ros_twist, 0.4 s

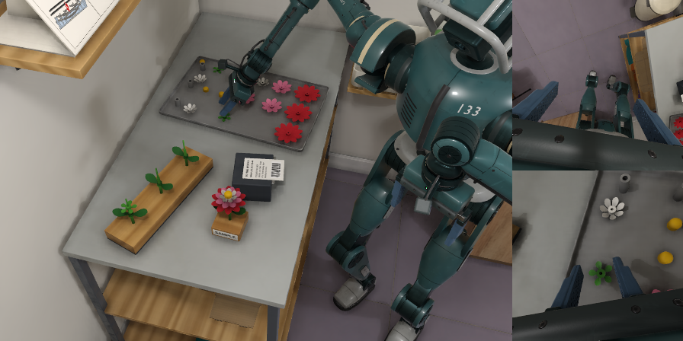R 225 -636 53, 44 -34 -83, -61 -79 0, 44. L 390 147 399, 0 0 -100, 0 -100 0, 110. Base. Camera 997 346 1197, -44 -47 -76, -73 68 0

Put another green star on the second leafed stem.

right_twist: {linear: {x: 0.000, y: 0.000, z: -0.020}, angular: {x: 0.00, y: 0.00, z: 0.00}}
right_gripper: {position: 0.022}
left_twist: {linear: {x: 0.000, y: 0.000, z: 0.000}, angular: {x: 0.00, y: 0.00, z: 0.00}}
left_gripper: {position: 0.110}
cmd_vel: {linear: {x: 0.000, y: 0.000}, angular: {z: 0.000}}
